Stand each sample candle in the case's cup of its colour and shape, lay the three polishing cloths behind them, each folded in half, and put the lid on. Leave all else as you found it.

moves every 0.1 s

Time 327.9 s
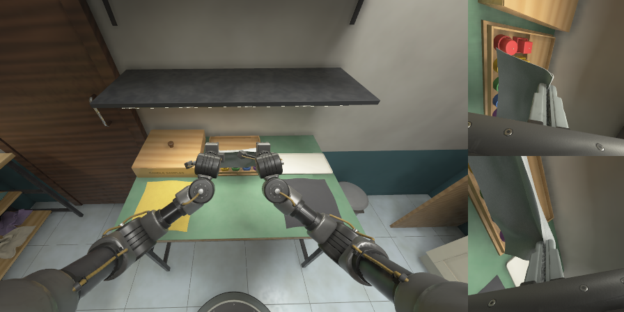C545 R527633393499554584500416554003e575628295 L479633393501554584500416554002e429626298 E500546

B511500500
B525500500
B540500502
B553501505
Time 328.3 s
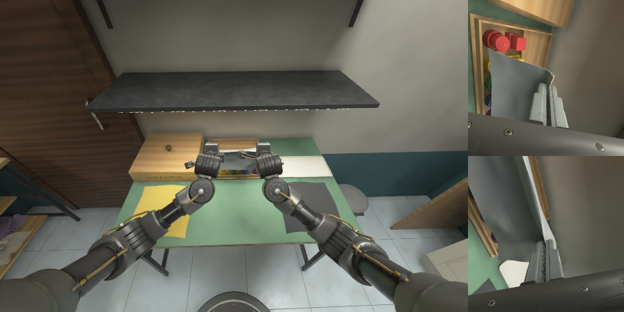C545 R526632394499553585500415553003e575628297 L479632394501554584500416554002e429626299 E500546

B560501504
B564501502
B561500500
B555500500
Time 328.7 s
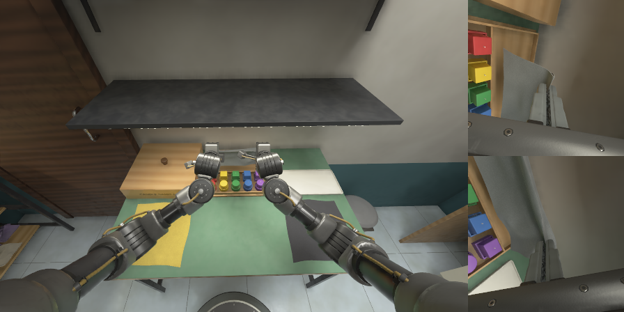C546 R527633393500554584500416554003e575627294 L479633393501554584500416554002e429626297 E500546

B545500500
B533501501
B517501501
hold
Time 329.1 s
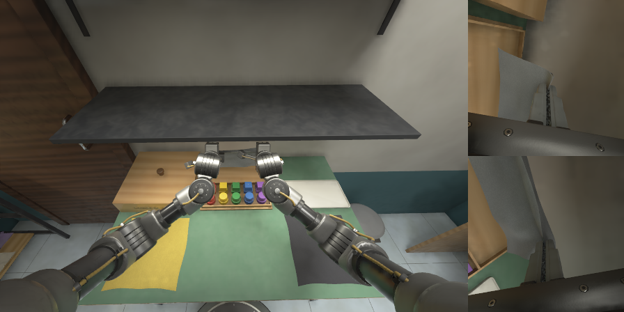C546 R527633392499554584500416554003e575627293 L479633392500554584500416554002e429626296 E500546

hold
hold
hold
hold
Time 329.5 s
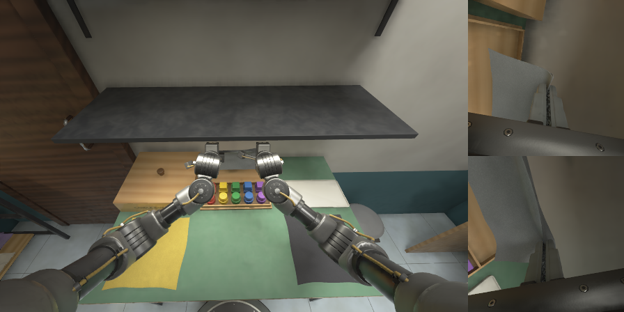C545 R526632393499554584500416554003e575628295 L479632393501554584500416554002e429626298 E500546

hold
hold
hold
hold
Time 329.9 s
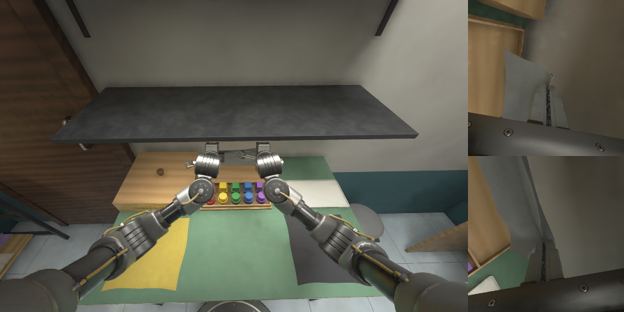C545 R527632393499554584500416554003e575628295 L479633393501554584500416554002e429626298 E500546

hold
B500500500
hold
hold
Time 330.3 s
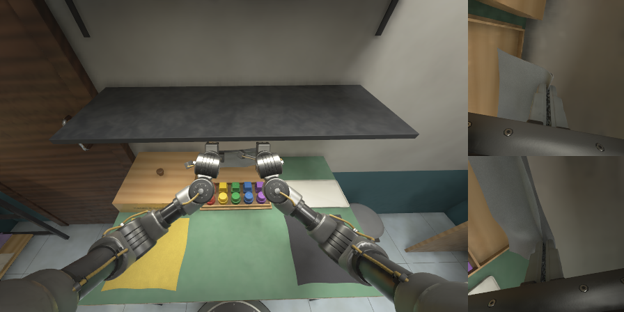C545 R527633393499554584500416554003e575628295 L479633393501554584500416554002e429626297 E500546

hold
hold
hold
hold
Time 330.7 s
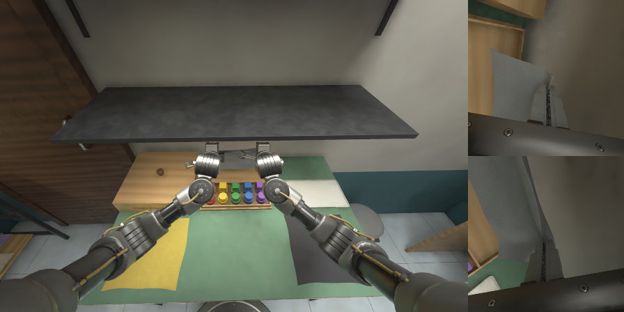C545 R527633393499554584500416554003e575628295 L479633393501554584500416554002e429626298 E500546

hold
hold
hold
hold
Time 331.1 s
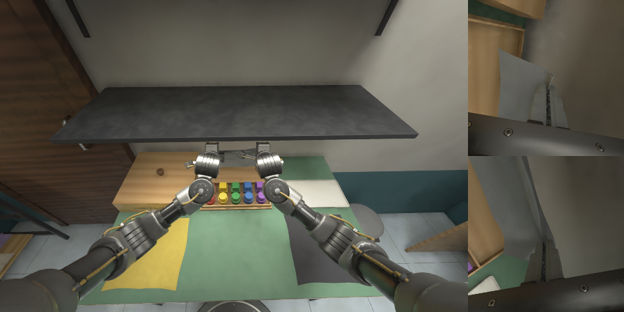C545 R527633393499554584500416554003e575628295 L479633393501554584500416554002e429626298 E500546

hold
hold
hold
hold
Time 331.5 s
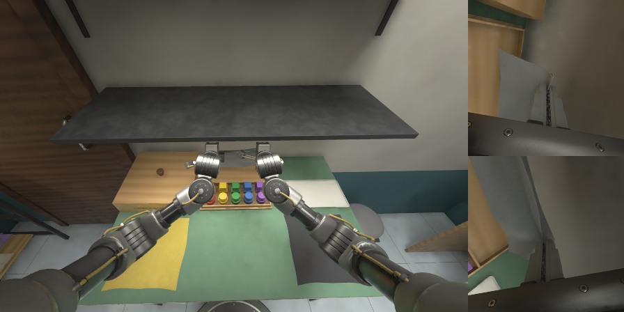C545 R527633393499554584500416554003e575628295 L479633393501554584500416554002e429626298 E500546

hold
hold
hold
hold
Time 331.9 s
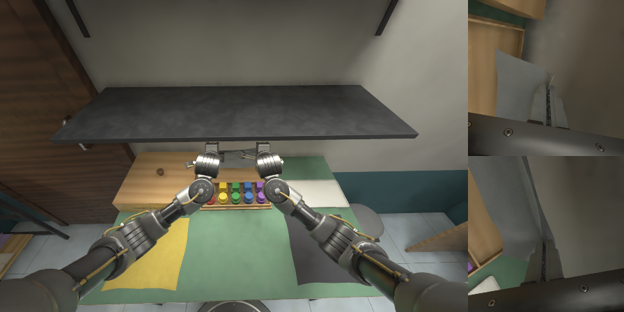C545 R527633393499554584500416554003e575628295 L479633393501554584500416554002e429626298 E500546

hold
hold
hold
hold
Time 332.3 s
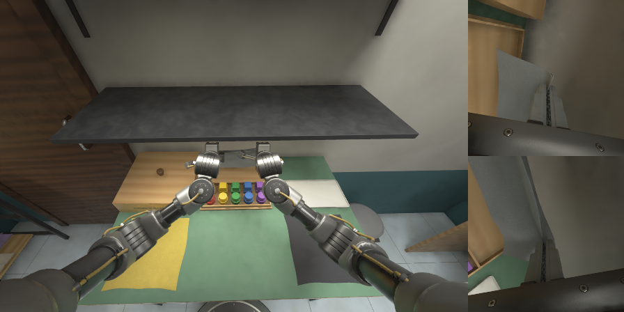C545 R527633393499554584500416554003e575628295 L479633393501554584500416554002e429626298 E500546

hold
hold
hold
hold
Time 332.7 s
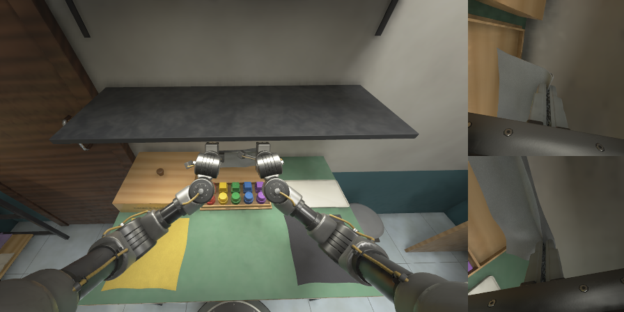C545 R527633393499554584500416554003e575628295 L479633393501554584500416554002e429626298 E500546

R500500505 L499500504
R499500510 L499500510500499500500
R499500518 L498500518
R498500524 L498500524
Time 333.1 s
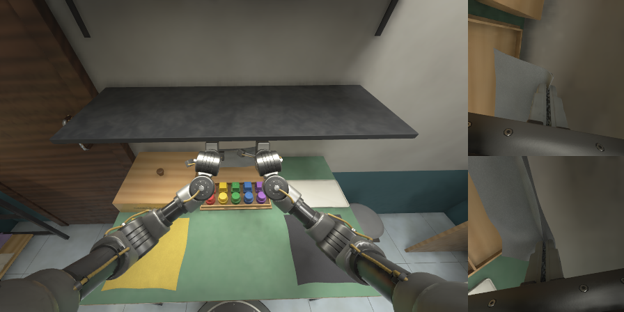C545 R526633396500554584500416554003e573627296 L479633396500554584500416554002e431626298 E500546

R498501530 L497501529
R497501534500499500500 L497501532500499500500
R497500536 L497501535
R496500536 L497500535
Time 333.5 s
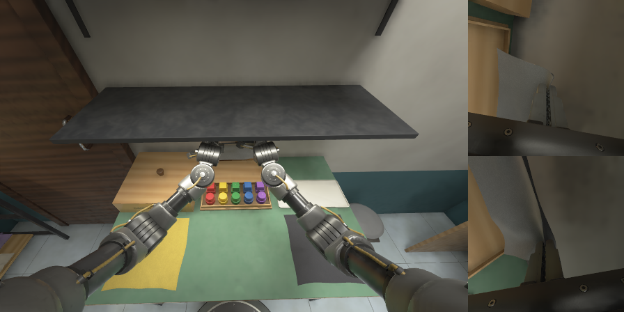C545 R525633408499554584499416554003e565624300 L478633408499554584499416554002e437623301 E500546

R497500533500499500500 L497500533
R497500530 L497499529
R498499525 L498499524
R498499519 L498499519501499500500
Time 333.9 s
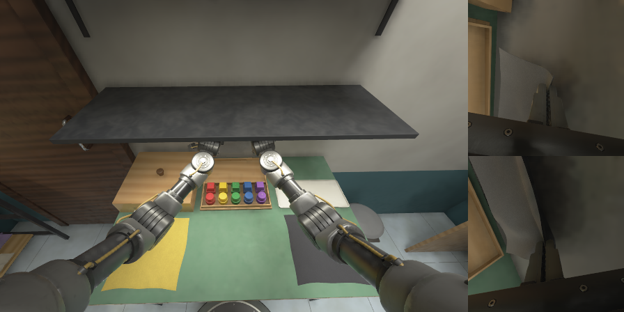C545 R524634419498554584499416554003e560618306 L477634418499554584499416554002e442618306 E500546

R499499512 L499500512
R500500507 L499500507
R500508503 L499508503499500500500
R500516501499500500500 L500515501
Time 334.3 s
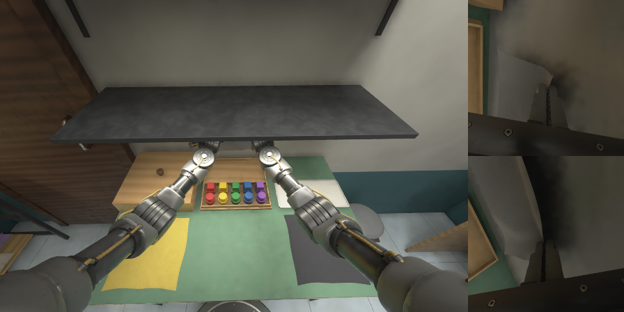C545 R524634424498554584499416554003e558616308 L476634423498554584499416554002e443616308 E500546

R500523500498500500500 L500522500498500500500
R500524500497500500500 L500525499497500500500
R500523499497500500500 L500523499497500500500
R500521497497500500500 L500521497497500500500
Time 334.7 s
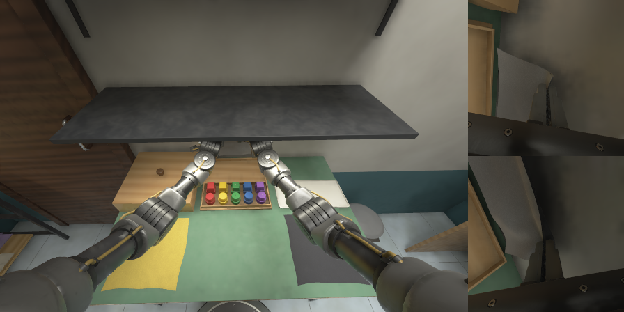C545 R524643424498557582499418557003e557616308 L476643423498557582499418557002e444616308 E500546

R500516494497500500500 L500516495497500500500
R500512491497500500500 L500512491497500500500
R501508487497500500500 L501509487496500500500
R501508483496500500500 L500508482496500500500
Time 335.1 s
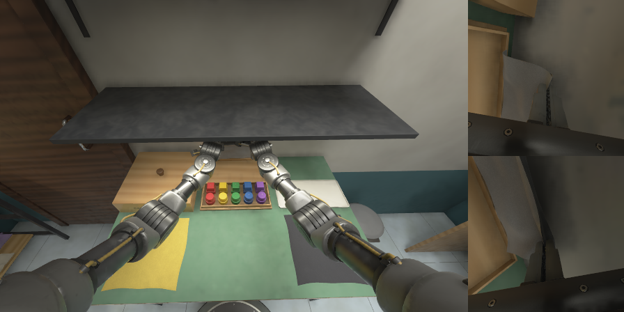C545 R524648422498560580499420560003e557618306 L476648420498560580499420560002e444618306 E500546

R501508479495500500500e502512487 L501507479495500500500
R500509478494500500500 L500509477494500500500
R500510477494500500500 L500510478494500500500
R500511479494500499500 L500511479494500500500
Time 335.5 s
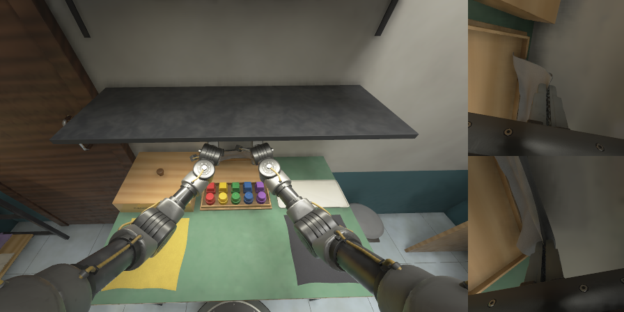C545 R524651413498565576499424565003e558623302 L477652412498566575499425566002e443622302 E500546

R500508486 L500508486
R501503494498500500500
R501500499
hold
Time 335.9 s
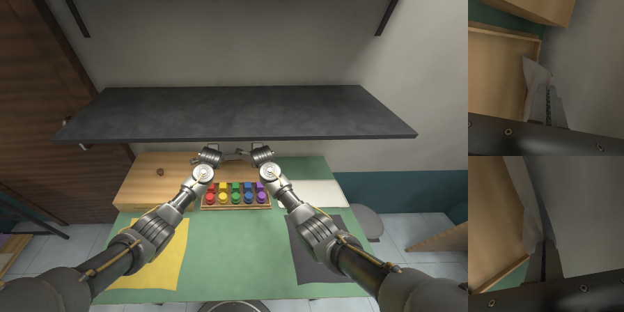C545 R524653409498568573499427568003e559624300 L477654408498568573499427568002e442624300 E500546

hold
hold
hold
hold
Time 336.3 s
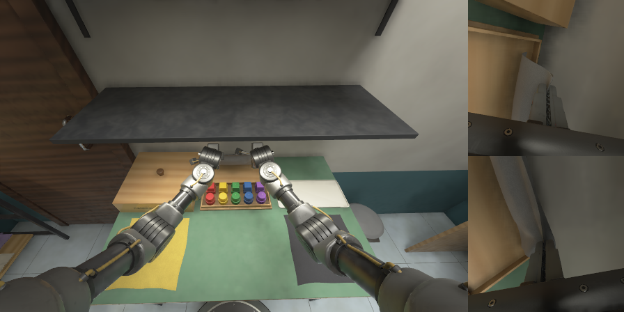C545 R524653409498568573499427568003e559624300 L477654408498568573499427568002e442624300 E500546

R500500500
hold
hold
hold
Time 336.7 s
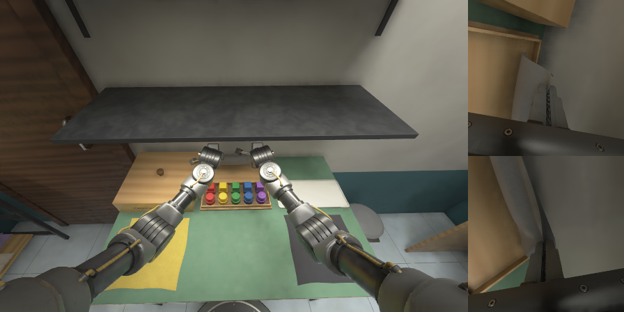C545 R524653409498568573499427568003e559624300 L477654408498568573499427568002e442624300 E500546

hold
hold
hold
hold
